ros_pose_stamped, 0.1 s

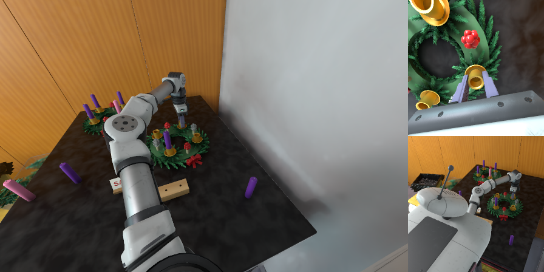R 889 -112 62, 0 0 -100, 100 5 0, 30. Base. Head -18 38. Camera 252 -27 470, 75 -25 -62, -31 -95 0
pose: {position: {x: 0.8887, y: -0.1116, z: 0.0615}, orientation: {x: 0.689, y: 0.725, z: -0.002, w: 0.001}}
gripper: {position: 0.0299}
base: {forward: 0.0000, left: 0.0000, turn_left: 0.000}
head: {pan: -0.318, tilt: 0.665}

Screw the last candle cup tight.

pose: {position: {x: 0.8892, y: -0.1106, z: 0.0615}, orientation: {x: 0.848, y: 0.530, z: -0.003, w: 0.000}}
gripper: {position: 0.0260}
